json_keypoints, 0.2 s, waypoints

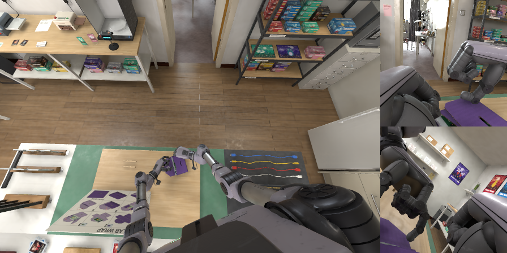R 362 44 54, 34 47 -81, 47 66 58, 8, tips 15 18 108, 22 42 64, 5 40 64, -11 38 59, -27 36 54. L 311 93 44, -11 -71 -70, -93 32 -18, 12, tips 17 -14 125, 22 -42 64, 5 -40 63, -14 -80 122, -27 -36 54. Base. Camera 210 -19 1025, 31 -12 -94, -36 -93 0
{"right": {"points": [321.3, -12.9, 152.2, 355.7, 34.2, 46.3, 368.9, 52.9, 62.6], "thumb": [15.1, 18.1, 108.1], "index": [21.7, 42.0, 63.8], "middle": [5.0, 40.3, 63.7], "ring": [-11.3, 37.8, 58.5], "little": [-26.9, 36.4, 54.2]}, "left": {"points": [324.1, 177.9, 127.4, 296.8, 98.1, 40.6, 326.1, 88.0, 46.5], "thumb": [16.9, -14.2, 124.5], "index": [21.6, -41.7, 63.9], "middle": [5.0, -40.0, 63.4], "ring": [-13.8, -80.3, 121.9], "little": [-26.9, -36.4, 54.4]}, "base": [0.0, 0.0, 0.000]}

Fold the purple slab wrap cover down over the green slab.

{"right": {"points": [320.1, -14.9, 152.6, 355.0, 35.2, 48.3, 367.9, 53.4, 65.1], "thumb": [14.9, 17.8, 107.9], "index": [21.7, 42.0, 64.0], "middle": [5.0, 40.3, 63.4], "ring": [-10.8, 37.2, 59.0], "little": [-27.1, 35.9, 54.5]}, "left": {"points": [344.3, 165.3, 124.1, 315.1, 85.5, 37.9, 344.7, 75.2, 43.3], "thumb": [16.8, -14.4, 124.4], "index": [21.2, -41.8, 64.1], "middle": [5.0, -39.9, 63.4], "ring": [-13.9, -80.2, 121.9], "little": [-27.2, -36.4, 54.3]}, "base": [-0.1, 0.1, 0.000]}
